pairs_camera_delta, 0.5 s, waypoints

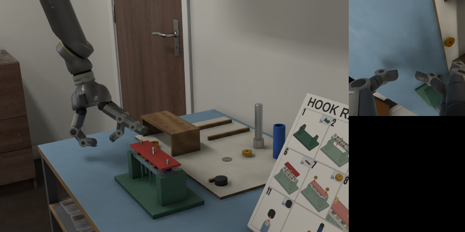R -200 76 1401, 28 95 12, 95 -25 -17, 38, tips 0 -32 158, 30 116 165, 0 29 160, -30 123 159. Base. Camera 540, -5 -95 -31

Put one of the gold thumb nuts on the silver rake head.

position x=+57 y=-1 z=+26 rotation rx=+19.7 ry=+28.4 rz=-7.0 grip=+1 thumb thumb_x=+0 thumb_y=+0 thumb_z=+0 index index_x=+0 index_y=+7 index_z=-6 middle middle_x=+0 middle_y=+0 middle_z=+0 ring ring_x=+0 ring_y=+2 ring_z=-2
